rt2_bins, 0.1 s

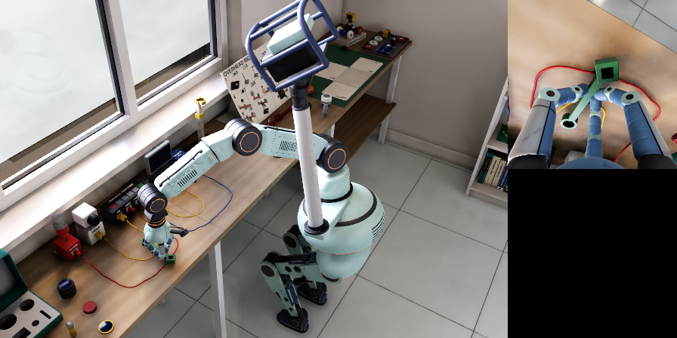R 268 591 25, 0 0 -100, 11 99 0, 7, tips 0 -14 145, 4 9 142, -5 9 141. Base. Camera -625 1346 1309, 44 -64 -63, -83 -56 0

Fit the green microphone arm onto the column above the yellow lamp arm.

0 134 114 139 128 128 116 172 128 128 128 128 128 128 128 128 128 128 128 128
